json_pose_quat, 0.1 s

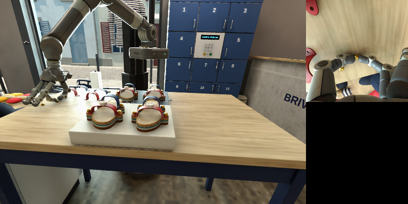R 81 -676 9, 6 -12 -99, 44 -89 14, 8, tips 0 -17 158, 30 125 157, 0 14 160, -30 124 158. Base. Camera 932 -823 284, -65 67 -36, 71 70 3
{"arm": {"position": [0.081, -0.676, 0.009], "rotation": [0.066, 0.972, 0.225, 0.017], "gripper": 0.008, "thumb": [0.000, -0.017, 0.158], "index": [0.030, 0.125, 0.157], "middle": [0.000, 0.014, 0.160], "ring": [-0.030, 0.124, 0.158]}, "base": [0.000, 0.000, 0.000]}

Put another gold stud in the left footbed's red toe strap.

{"arm": {"gripper": 0.000, "thumb": [0.000, -0.015, 0.158], "index": [0.030, 0.124, 0.158], "middle": [0.000, 0.011, 0.159], "ring": [-0.030, 0.126, 0.157]}}
